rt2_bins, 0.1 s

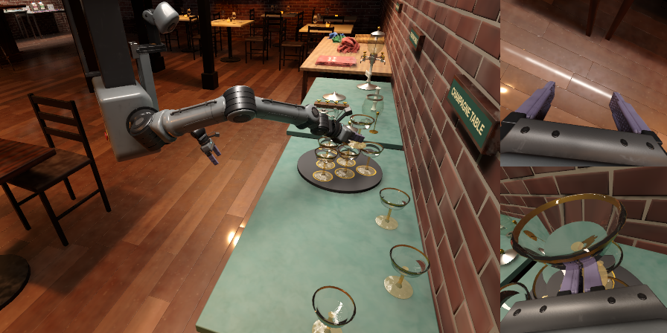R 805 -488 903, 89 -20 -41, -22 -98 0, 9. L 468 255 530, 42 -25 -87, -54 -84 -2, 94. Base. Camera -103 -1234 1450, 40 75 -53, 88 -48 -1

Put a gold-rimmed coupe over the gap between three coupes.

0 128 128 128 128 128 128 142 128 128 128 128 128 128 0 128 128 128
